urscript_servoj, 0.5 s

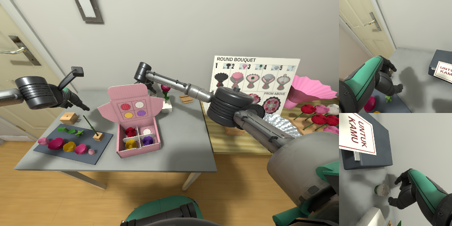R joints 79 10 -74 60 26 -69 23, 700 -57 77, 18 -46 -87, 93 37 -1, 27, tips 15 18 124, 15 77 125, 6 43 74, -10 40 66, -21 39 59. L joints 122 60 -125 116 45 -64 115, 570 253 134, 26 -18 -95, -78 -62 -10, 27, tips 15 -18 124, 15 -76 125, 6 -43 74, -10 -41 66, -22 -39 59. Torso joints 220. Base. Camera 148 -20 487, 64 -18 -75, -23 -97 3
servoj([1.3762, 0.1682, -1.2920, 1.0481, 0.4467, -1.2019, 0.4087]) # right
rq_move(182) # right
set_thumb([0.015, 0.018, 0.124]) # right
set_index([0.015, 0.077, 0.125]) # right
set_middle([0.006, 0.043, 0.074]) # right
set_ring([-0.010, 0.040, 0.066]) # right
set_little([-0.021, 0.039, 0.059]) # right
servoj([2.1214, 1.0518, -2.1790, 2.0297, 0.7831, -1.1154, 2.0118]) # left
rq_move(183) # left
set_thumb([0.015, -0.018, 0.124]) # left
set_index([0.015, -0.076, 0.125]) # left
set_middle([0.006, -0.043, 0.074]) # left
set_ring([-0.010, -0.041, 0.066]) # left
set_little([-0.022, -0.039, 0.059]) # left
set_torso([0.220])
set_base([0.000, 0.000, 0.0000])

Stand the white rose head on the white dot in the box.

servoj([1.3578, 0.1723, -1.3009, 1.0487, 0.4277, -1.1779, 0.4188]) # right
rq_move(173) # right
set_thumb([0.015, 0.014, 0.124]) # right
set_index([0.015, 0.080, 0.125]) # right
set_middle([0.007, 0.043, 0.074]) # right
set_ring([-0.010, 0.040, 0.065]) # right
set_thumb([0.015, -0.017, 0.124]) # left
set_middle([0.006, -0.043, 0.073]) # left
set_ring([-0.010, -0.040, 0.066]) # left
set_little([-0.021, -0.039, 0.059]) # left
set_base([0.000, 0.000, -0.0001])
